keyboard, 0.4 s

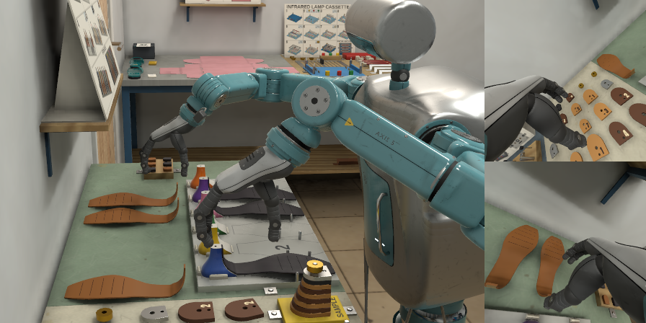R -179 516 1448, -2 99 -14, -97 1 23, 80, tips 15 -1 124, 24 94 125, 7 94 125. L 4 395 833, 0 100 0, 99 0 13, 80, tips 15 1 124, 24 -94 125, 6 -94 125. Base. Camera 602, 1 32 95, 100 -2 0

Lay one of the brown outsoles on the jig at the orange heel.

R> a46 f11 s5 e39
